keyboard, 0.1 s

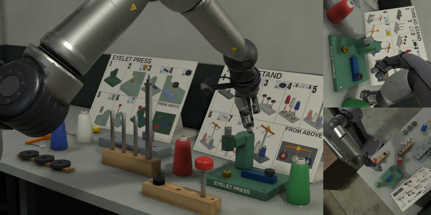R 202 273 1126, 24 97 -1, 11 -2 99, 34, tips 13 16 105, 20 63 106, 6 63 105, -8 34 55. Base. Camera 461, 0 20 98, 100 -1 0

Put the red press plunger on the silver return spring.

> a3 f1 s1 z3 thumb 0 -3 0 index 0 4 0 middle -1 4 0
